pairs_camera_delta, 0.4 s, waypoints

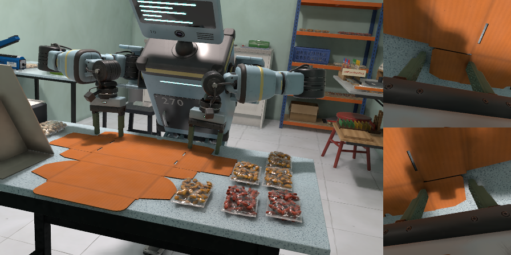R -282 15 1273, -2 97 24, -96 -8 26, 79. L 38 64 1191, -13 95 27, -95 -20 23, 79. Base. Camera 382, 8 -96 -26

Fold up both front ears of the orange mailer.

R: position x=+11 y=+3 z=-3 rotation rx=+0.1 ry=+0.1 rz=-0.4 grip=+1 | L: position x=-14 y=-1 z=+3 rotation rx=+0.5 ry=-0.2 rz=+0.6 grip=+1 | base forward=+0 left=+0 turn_left=+0.0
